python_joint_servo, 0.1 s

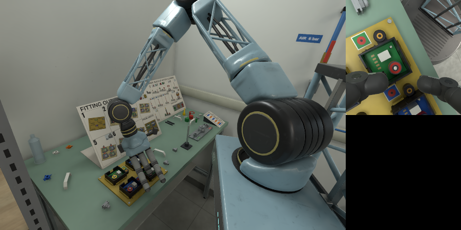R joints 58 52 45 129 -58 53 -89, 410 -165 67, -38 -3 -92, -52 83 19, 35, tips 0 -31 158, 30 120 161, 0 27 160, -30 124 157. Torso joints 634. Base. Camera 250 362 584, 12 -89 -43, -98 -17 8
arm.servo_j([1.013, 0.915, 0.792, 2.254, -1.015, 0.933, -1.562])
arm.gripper.move(0.035)
arm.move_thumb(0.000, -0.031, 0.158)
arm.move_index(0.030, 0.120, 0.161)
arm.move_middle(0.000, 0.027, 0.160)
arm.move_ring(-0.030, 0.124, 0.157)
torso.move(0.634)
base.move(0.000, 0.000, 0.000)

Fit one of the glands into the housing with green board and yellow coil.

arm.servo_j([1.021, 0.903, 0.837, 2.247, -0.940, 0.893, -1.469])
arm.gripper.move(0.034)
arm.move_thumb(0.000, -0.030, 0.158)
arm.move_index(0.030, 0.123, 0.158)
arm.move_middle(0.000, 0.028, 0.160)
arm.move_ring(-0.030, 0.124, 0.158)
torso.move(0.633)
